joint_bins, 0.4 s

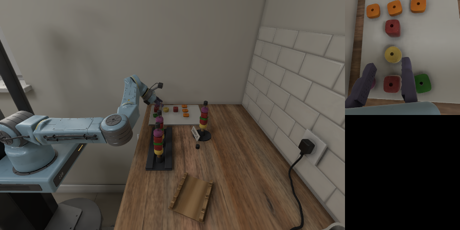R joints 11 88 101 107 86 -116 119, 607 306 68, 73 13 -67, 17 -99 0, 44. Torso joints 499. Camera 668 -561 503, 0 87 -50, 100 0 1

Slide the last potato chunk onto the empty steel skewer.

124 138 127 113 110 140 110 156 125
